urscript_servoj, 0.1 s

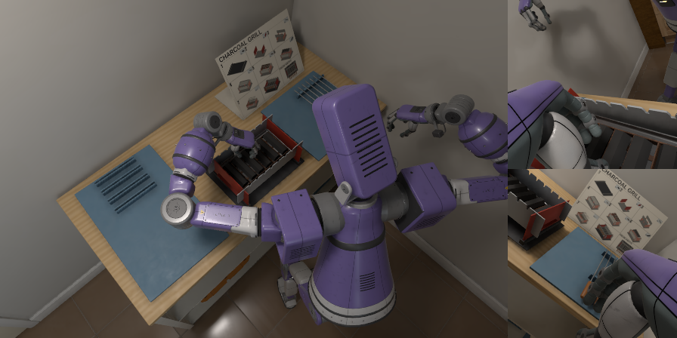R joints 113 104 -58 138 112 -72 2, 321 -287 252, 0 0 -100, 82 57 0, 28, tips 15 25 124, 23 69 125, 6 68 125, -10 40 66. L joints 108 75 -73 108 128 -82 -67, 395 245 174, -1 -6 -100, 17 98 -6, 27, tips 15 -26 124, 23 -68 125, 7 -68 125, -10 -40 66. Torso joints 424. Base. Camera -192 372 1222, 44 -12 -89, -24 -97 1
servoj([1.9712, 1.8229, -1.0044, 2.4033, 1.9461, -1.2487, 0.0391]) # right
rq_move(181) # right
set_thumb([0.015, 0.025, 0.124]) # right
set_index([0.023, 0.069, 0.125]) # right
set_middle([0.006, 0.068, 0.125]) # right
set_ring([-0.010, 0.040, 0.066]) # right
servoj([1.8784, 1.3102, -1.2757, 1.8883, 2.2272, -1.4303, -1.1688]) # left
rq_move(183) # left
set_thumb([0.015, -0.026, 0.124]) # left
set_index([0.023, -0.068, 0.125]) # left
set_middle([0.007, -0.068, 0.125]) # left
set_ring([-0.010, -0.040, 0.066]) # left
set_torso([0.424])
set_base([0.000, 0.000, 0.0000])

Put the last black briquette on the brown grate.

servoj([1.9685, 1.8241, -1.0092, 2.4035, 1.9438, -1.2445, 0.0367]) # right
servoj([1.8986, 1.2282, -1.2953, 1.8248, 2.2328, -1.5418, -1.2825]) # left
rq_move(184) # left
set_index([0.023, -0.067, 0.125]) # left
set_ring([-0.010, -0.040, 0.065]) # left
set_torso([0.426])
set_base([0.000, 0.000, 0.0002])
